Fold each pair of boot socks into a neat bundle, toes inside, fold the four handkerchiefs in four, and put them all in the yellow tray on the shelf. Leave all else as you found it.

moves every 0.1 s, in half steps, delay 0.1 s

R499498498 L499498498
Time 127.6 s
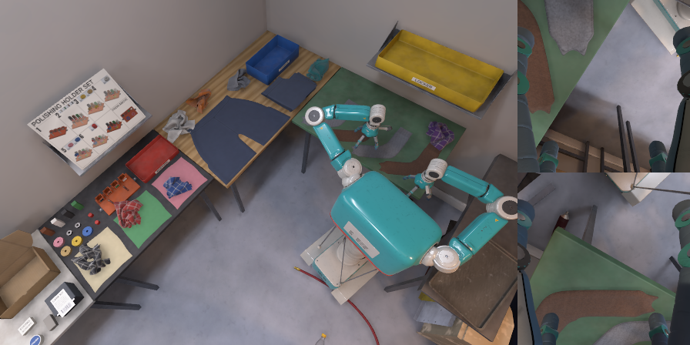C563 R676846393499600500440499580126t500427623i572500623m500572623r428500623e731797346 L621833460500600500560500420126t500573623i573500623m500427623r427500623e552795475

B500500502
B501500506
B501500513
B501500521
R495496498 L495496498 B502501527
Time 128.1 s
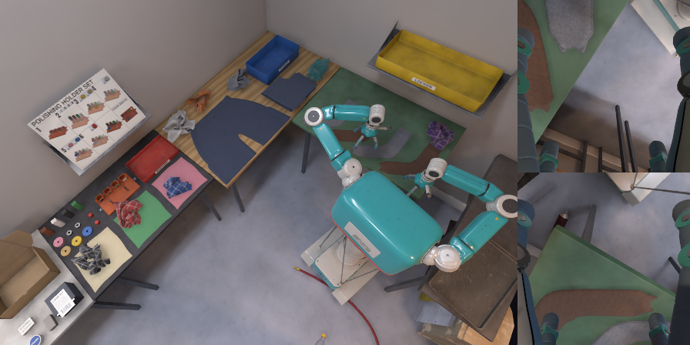C563 R675846395499600500439499579126t500427623i572500623m500572623r428500623e731797348 L619833460500600500561500421126t500573623i573500623m500427623r427500623e551795474

B503502532
R501498502 B504503538
B504504543
L497498499 B504505547
B504507550
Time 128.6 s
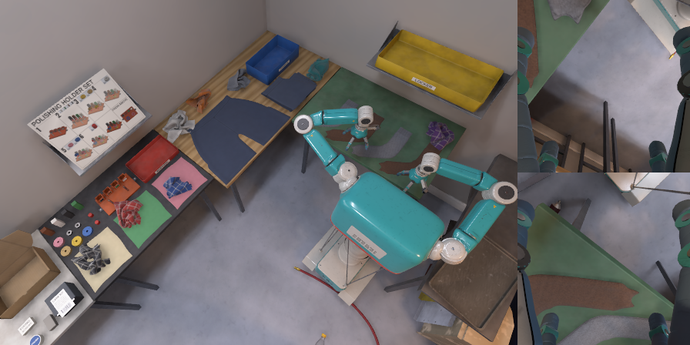C563 R671846401499600500429499571126t500427623i572500623m500572623r428500623e732797363 L607833459500600500571500429126t500573623i573500623m500427623r427500623e537795464

B505508555
R498498501 B506510558
R498498501 B506512561
B506514563
B506516566
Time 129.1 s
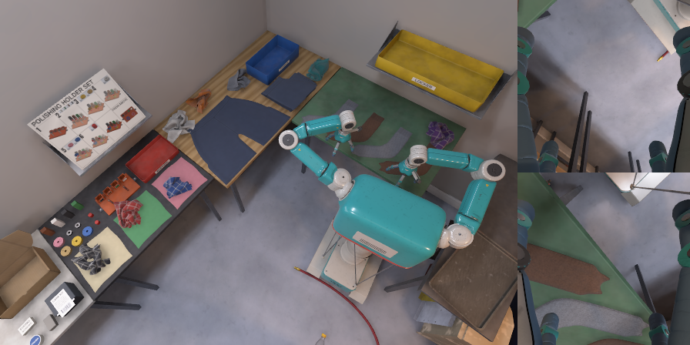C563 R660846413499600500414499551126t500427623i572500623m500572623r428500623e730797389 L583833453500600500586500449126t500573623i573500623m500427623r427500623e516795442

B507518570
L498498501 B508520572
B509523572
R500498500 B511525571
B512528569
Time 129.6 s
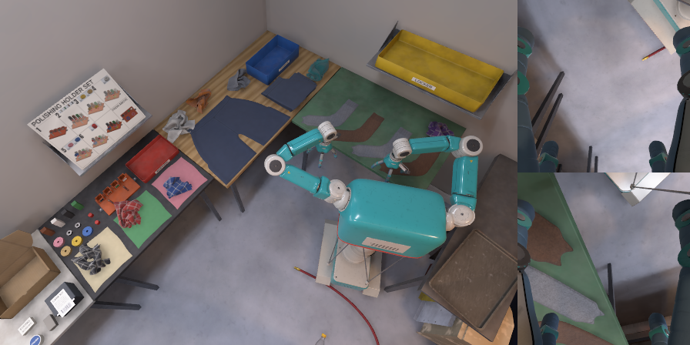C563 R643846423499600500402499522126t500427623i572500623m500572623r428500623e718797420 L558833438500600500597500478126t500573623i573500623m500427623r427500623e498795408

B513529567
B513531566
R500498500 B512534565
B512536565
B511538562
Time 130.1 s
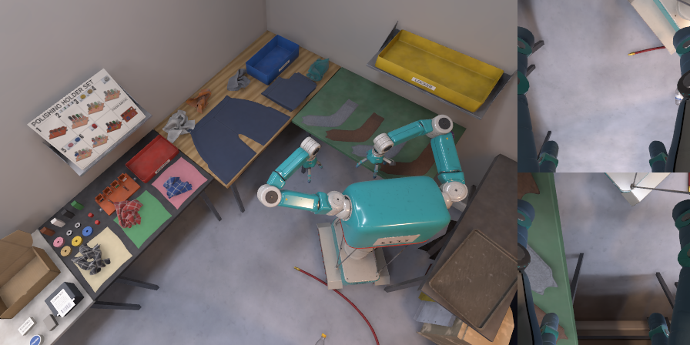C563 R623846430499600499400499490126t500427623i572500623m500572623r428500623e695797451 L538833417500600500600500510126t500573623i573500623m500427623r427500623e491795370

R500498500 L500498500 B511541560
B510543559
B510545555
B509547552
B508549549
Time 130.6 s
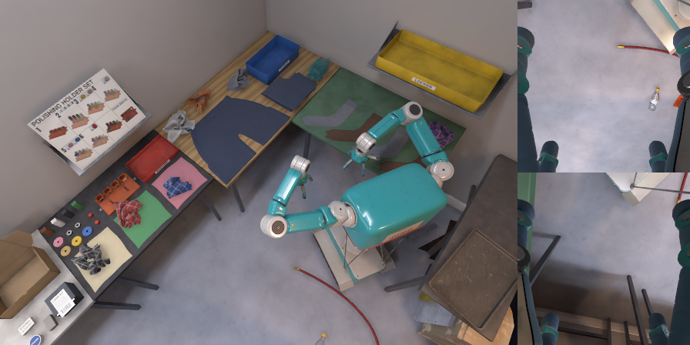C563 R604846432500600499407499462126t500427623i572500623m500572623r428500623e667797473 L527833395500600500593500538126t500573623i573500623m500427623r427500623e495795335

B507551545
B506553540
B505555536
B505557531
L498498501 B504559525
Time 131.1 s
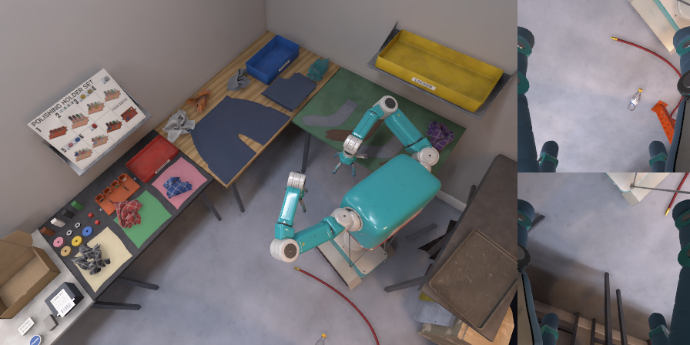C563 R589846430500600499419499442126t500427623i572500623m500572623r428500623e640797484 L522833377500600500582500558126t500573623i573500623m500427623r427500623e505795310

B503560520
B501561514
B500563508
B499564501
B499565495
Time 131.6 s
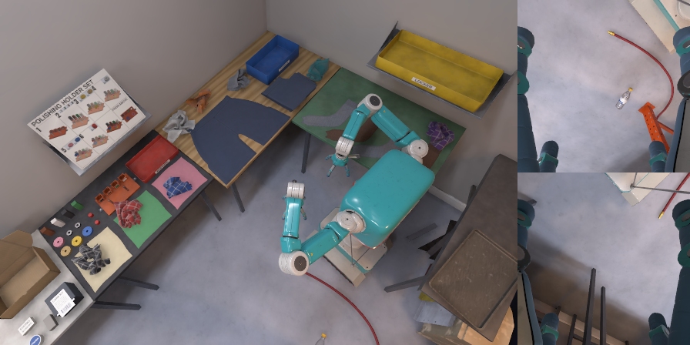C563 R580846428500600499427499432126t500427623i572500623m500572623r428500623e622797488 L520833366500600500573500568126t500573623i573500623m500427623r427500623e513795297

B497566490
B497566485
B503565493
B515565503
B530564487
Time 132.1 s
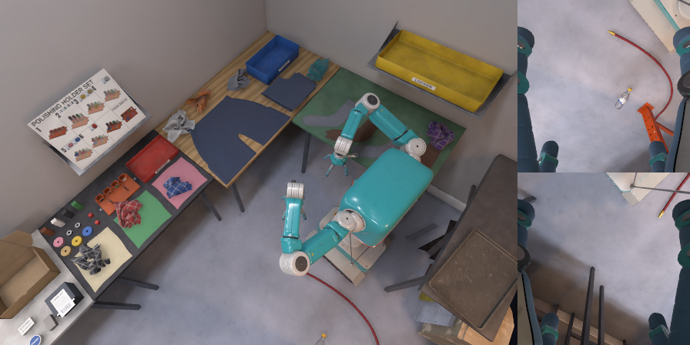C563 R578845429499600499428499430126t500427623i572500623m500572623r428500623e618797490 L519832366500600500572500569126t500573623i573500623m500427623r427500623e513795297

B541563481
L499498507 B550562479
L500498500 B555561479
B555560478
B553559478
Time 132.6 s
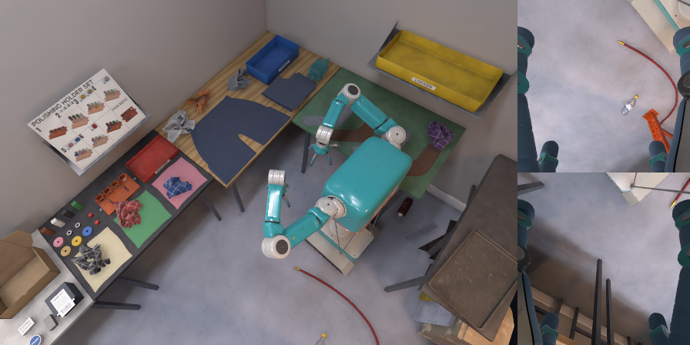C563 R557846449500600499429499430126t500427623i572500623m500572623r428500623e599797508 L499833386500600500571500570126t500573623i573500623m500427623r427500623e496795313

B548558477
B539557477
B527557477
B512557477
B501557473
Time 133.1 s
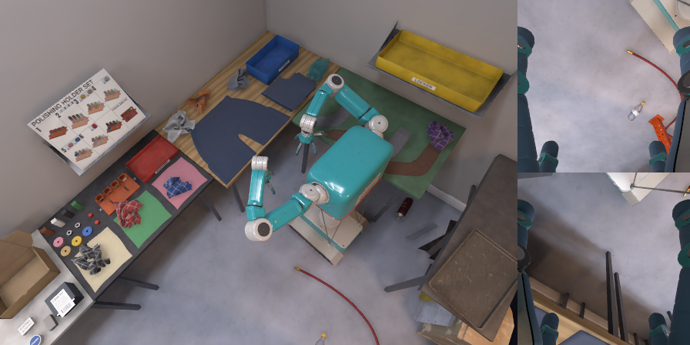C563 R541846465500600499429499430126t500427623i572500623m500572623r428500623e581797526 L483833402500600500571500570126t500573623i573500623m500427623r427500623e479795331

B498557468
B496555476
R498500501 B497554467
B498553458
B498551449
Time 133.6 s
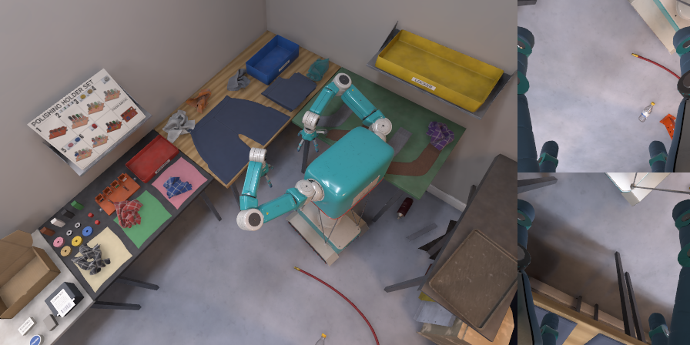C563 R546846470500600499422499438126t500427623i572500623m500572623r428500623e590797527 L481833413500600500578500562126t500573623i573500623m500427623r427500623e470795343

L500498500 B499550432
R502498504 B499548428
L501498502 B499546427
B500544421
B500541423
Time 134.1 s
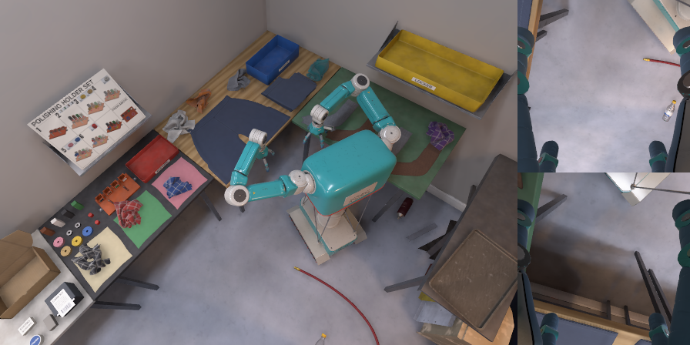C563 R558846479500600499409499458126t500427623i572500623m500572623r428500623e613797524 L482833440500600500591500541126t500573623i573500623m500427623r427500623e454795372

B501538418
B502536417
R502498499 B502533420
B502531420
B503528427
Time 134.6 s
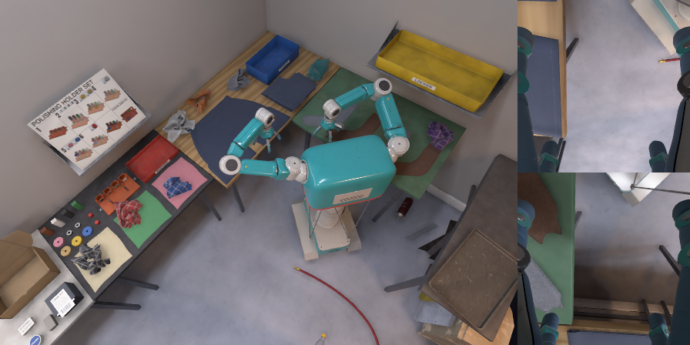C563 R573846485499600499402499482126t500427623i572500623m500572623r428500623e640797514 L489833466500600500598500518126t500573623i573500623m500427623r427500623e445795411

B503526435
B503524439
B502522449
B502520461
L499498498 B502519474
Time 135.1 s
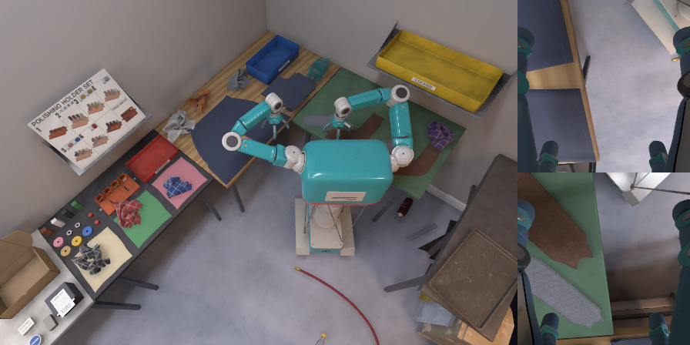C563 R588846487499600500400499506126t500427623i572500623m500572623r428500623e658797501 L502833489500600500600500494126t500573623i573500623m500427623r427500623e446795444

B502518484
L500496496
hold
hold
hold
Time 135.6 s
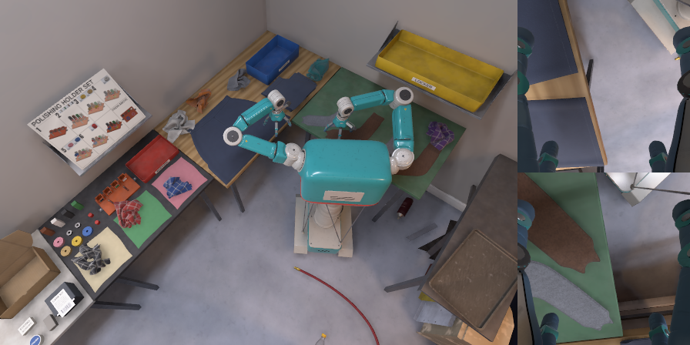C563 R590846487499600499401499510126t500427623i572500623m500572623r428500623e662797497 L504833492500600500599500490126t500573623i573500623m500427623r427500623e447795452

hold
Ri501500500r499500500 B500500500
Ri506500497r494500497
Ri512500494r488500494
Ri515500492r485500492
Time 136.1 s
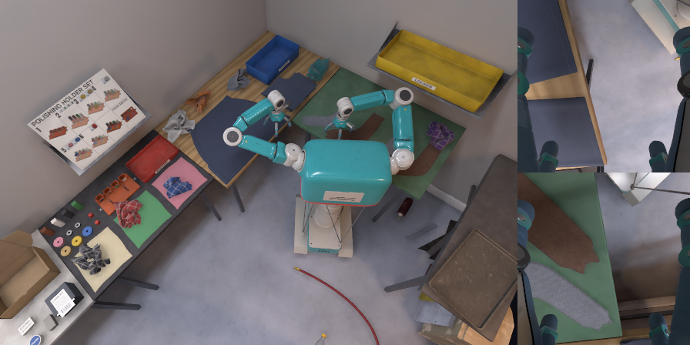C563 R590846487499600500401499510126t500427623i576500622m500572623r424500622e662797496 L504833492500600500599500490126t500573623i573500623m500427623r427500623e447795451

Ri514500491r486500491
Ri510500493r490500493
hold
Ri504500496r496500496
Ri503500497r497500497
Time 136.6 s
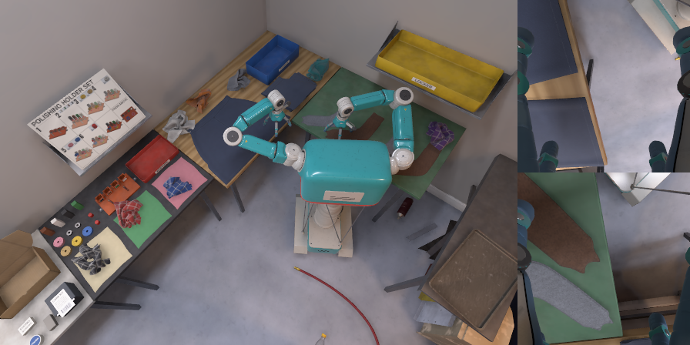C563 R590846487499600500401499510126t500427623i592500612m500572623r408500612e662797497 L504833492500600500599500490126t500573623i573500623m500427623r427500623e447795452

Ri503500497r497500497 Li501500500r499500500
Ri502500498r495500496 Li506500497r494500497
Li512500494r488500494
Li515500491r485500491
Li514500491r486500491
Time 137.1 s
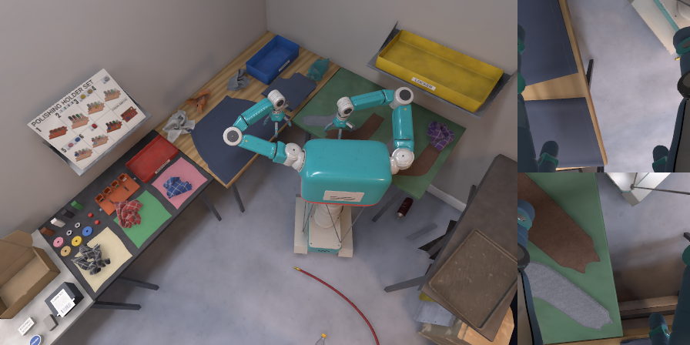C563 R590846487499600500401499510126t500427623i590500614m500572623r405500610e662797497 L504833492500600500599500490126t500573623i581500619m500427623r419500619e447795452

Ri504500497 Li511500492r489500492
Li508500494r492500494
Li506500496r494500496
Ri503500497
R502498499t500507500i503500497m500494500 L502498499t500493500m500507500
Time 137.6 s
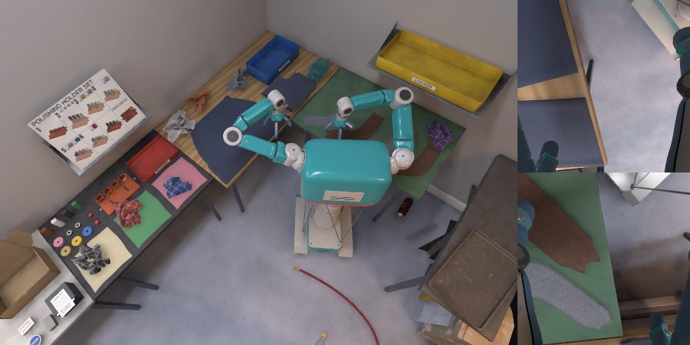C563 R590846487499600500401499510126t500427623i593500611m500572623r404500609e662797497 L504833492500600500599500490126t500573623i596500609m500427623r404500609e447795452

R504498500500498500500t500512500m500488500 L506498504t500488500m500512500
R511500504500496500500t500511500m500489500 L517498512t500489500m500511500
R521504507500494500500t500509499m500490499 L530498520t500491500m500511500
R530506510500492500500t500506500m500490500 L541498529t500494500m500511500
R538508512500490500500t500505500m500489500 L554500536t500495500m500511500
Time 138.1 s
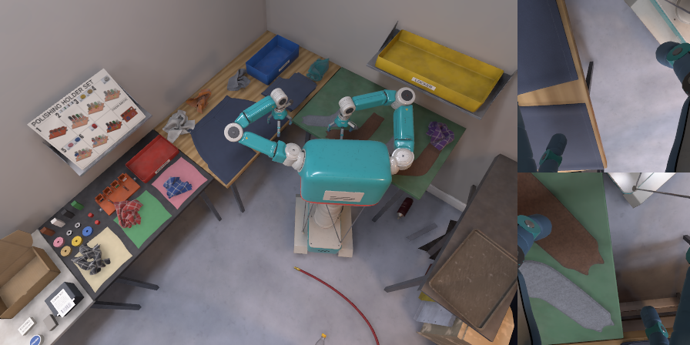C563 R593847489499600499400499507102t500442623i593500612m500558623r404500609e665798497 L509833496500600500599500490102t500558624i595500610m500442624r405500610e448795457

R546508515500488500500t500505500m500488500 L563502540t500495500m500511500
R550510515500488500500t500506500m500489500 L569502539500502500500t500494500m500511500
R549510513500488500500t500508500m500489500 L570504536t500493500m500511500
R549510513500488500500t500508500m500488500 L568506533t500492500m500512500
R549510513502486499500t500508500m500489500 L566506529t500492500m500511500e551498562
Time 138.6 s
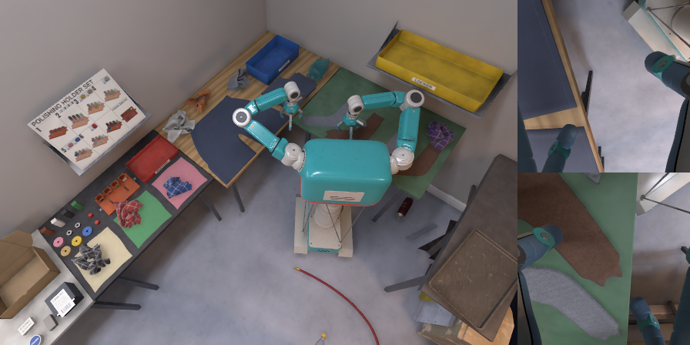C563 R605850493499600499400499497079t500450623i593500612m500543623r404500609e677802495 L524834505500600500599500489079t500550624i595500610m500457624r405500610e459796480

R551512512502486499500t500507500m500495500 L567506527t500492500m500505500
R552510510499488498500t500511500m500496500 L565506523t500490499m500504499
R552510510499488498500t500504500m500497499 L563508518t500496499m500504499
R550510511500488500500t500508498i502500498m500484495r501500501 L561510514501502502500t500492498i500500499m500516496r500500499
R551512508500486500500t500505500i503500497m500499500r500500499 L559510511t500495500i501500499m500501500r499500499
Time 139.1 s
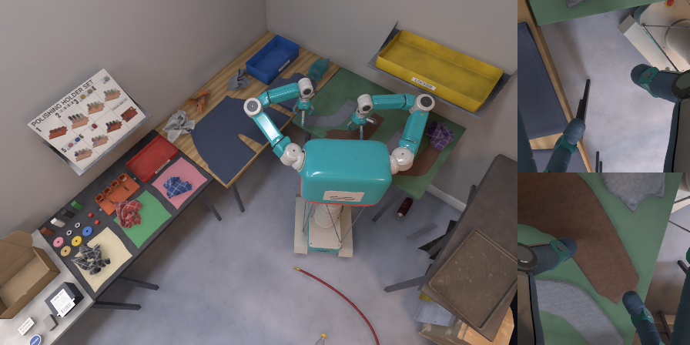C563 R619853496500600500401500485056t500463623i593500611m500533623r404500609e691806491 L542836512500600500599500489056t500537623i595500610m500467623r405500610e473796495

R553512507500486500500t500509498i502500498m500490497r501500500 L557510507
R553512507500486500500t500502501i502500498m500506502r498500498 L555510503t500498501
R502498499500500500500i504500496r498500498 L485494496i503500497r497500497
Rt500498501r498500498 L459488494i503500497r497500497
Rr498500498
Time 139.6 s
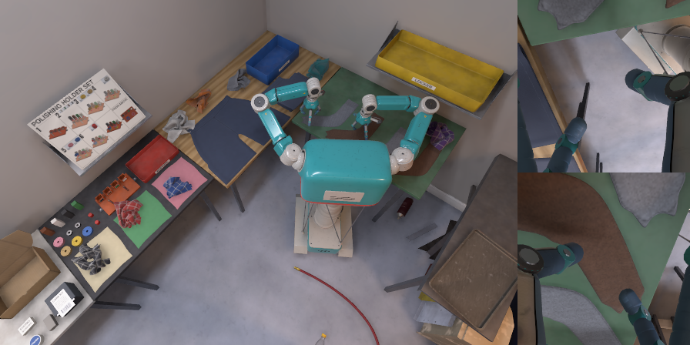C563 R625855497500600500402500479047t500469623i592500612m500529623r407500611e696808488 L549838514499600500599501488049t500532623i594500611m500469623r406500611e483797501

Rr498500498 Li502500498r498500498
Rr498500498
B500500497
Rr496500496 Li502500498r498500498 B500500485
B500500466
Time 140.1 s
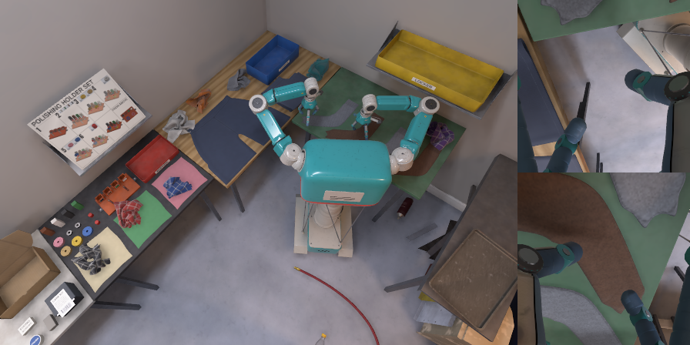C563 R625855497500600500402500479049t500468623i592500612m500531623r409500613e697808488 L549838514499600500599500488049t500532623i593500611m500469623r407500611e480797500

L503496496 B500499451
R501498497 Li502500498r498500498 B500498446
L501498502 B500496450
Li502500498r498500498 B500494463
Li502500498r496500496 B500492483
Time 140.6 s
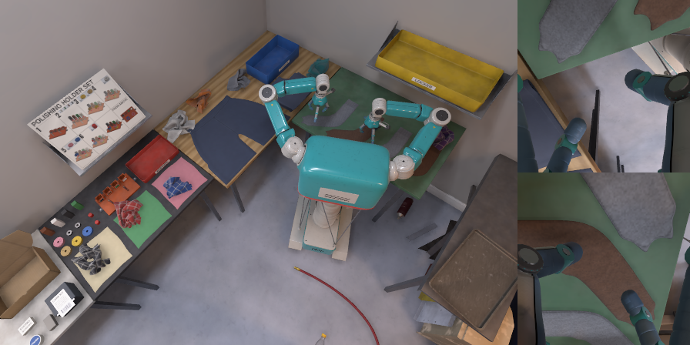C563 R637855490500600500400500497049t500468623i592500612m500531623r408500612e705808470 L565837519499600500596501471049t500532623i592500612m500469623r408500613e494797516

Li502500498
L496496497
R499496498
L499498498i504500497
hold
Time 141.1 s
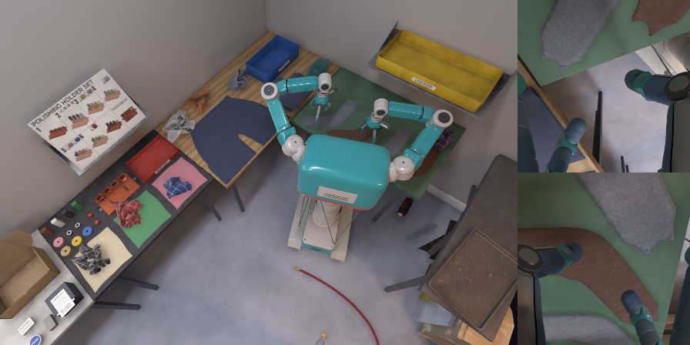C563 R638855489500600500400500498049t500468623i592500612m500531623r408500612e706808467 L567837520499600500595501469049t500532623i590500614m500469623r408500612e496797520

hold
Li503500497
Li503500497
R499498498 Li503500497
B500500500
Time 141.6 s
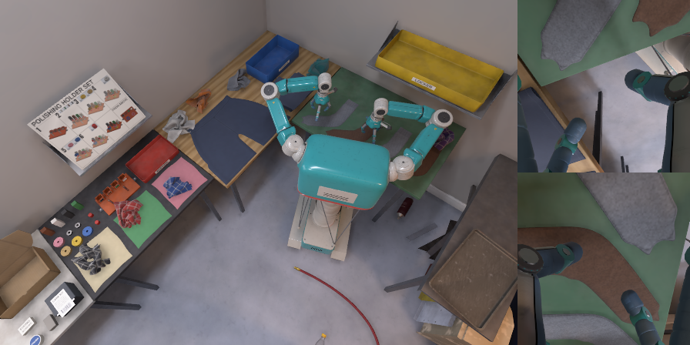C563 R638855490500600500400500498049t500468623i592500612m500531623r408500612e706808467 L567838521499600500595501469049t500532623i593500611m500469623r408500612e496797520

Re499524507
Re499552512
Re492564515
R498496496e489562514
Re488558513
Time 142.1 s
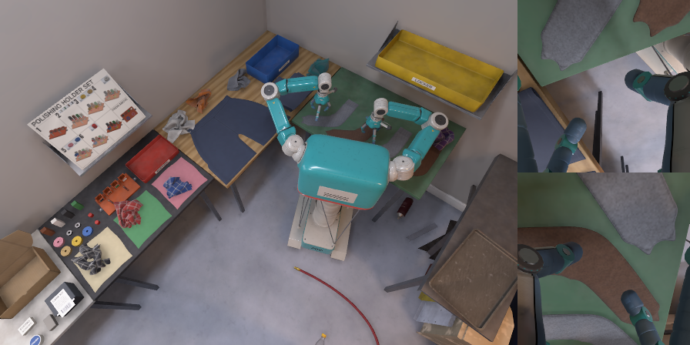C563 R638855490500600500400500498049t500468623i592500612m500531623r408500612e706817470 L567837521499600500595500469049t500532623i593500611m500469623r408500612e497798520

hold
hold
hold
hold
hold
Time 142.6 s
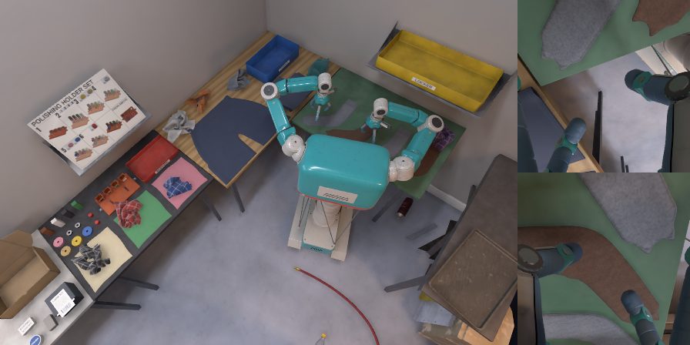C563 R638855490500600500400500498049t500468623i592500612m500531623r408500612e704824471 L567837520499600500595501469049t500532623i593500611m500469623r408500612e496797520

R504498500500498500500 L505500497
R511502499500496500500e511494490 L510504493
R521508501500492500500e520484481 L519510488500498500500
R530512503500488500500e531482473 L529518486500496500500
R540516504500484500500e537484466 L539524480500496500500
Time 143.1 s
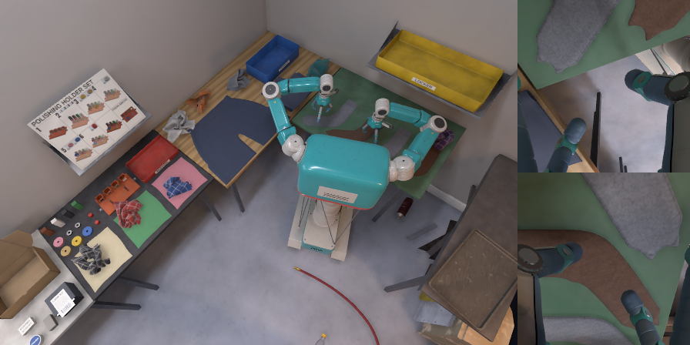C563 R641856490500600499400500494049t500468623i592500612m500531623r408500612e706823469 L570839519499600500595501470049t500532623i593500611m500469623r408500612e498797521

R547518505500482500500e538482461 L546528477500496500500
R550518506502480499500e537478457 L549528473502494499500
R550522506500480500500 L548532471502494499500
R551522508500478500500 L550530470502494499500
R551522508500478500500 L550532470500494500500
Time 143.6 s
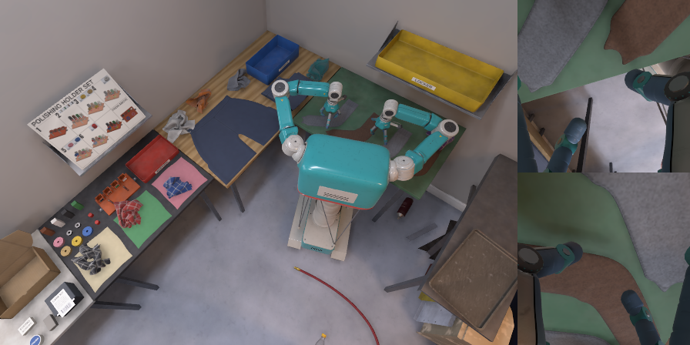C563 R654862492500600499403500477049t500468623i592500612m500531623r408500612e716819459 L582848513499600500597501475049t500532623i593500611m500469623r408500612e511799524

R548518507502480499500 L550530470499494498500
R546516506500480500500 L547530469499494498500
R546516506500478500500 L546530468502494499500
R547518508500478500500 L546530468502494499500
R546518506502478499500 L546528466
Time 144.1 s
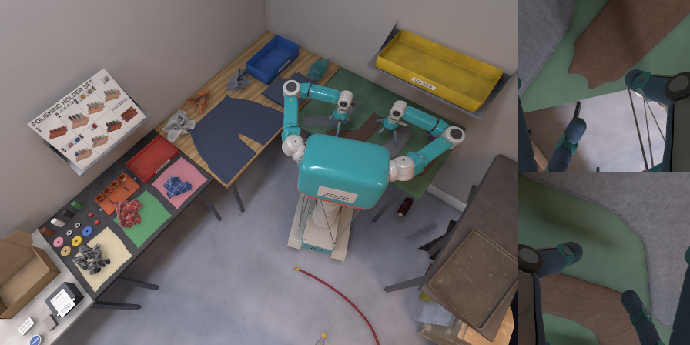C563 R667868495500600500410500457049t500468623i592500612m500531623r408500612e722822449 L596857505500600500598500480049t500532623i593500611m500469623r408500612e526803526

R544516507502480499500 L545528464500496500500
R544514507500482500500 L544528462500496500500
R543514505500482500500 L543530461500496500500
R543514505500484500500 L543528461
R541514506500486500500 L543528461
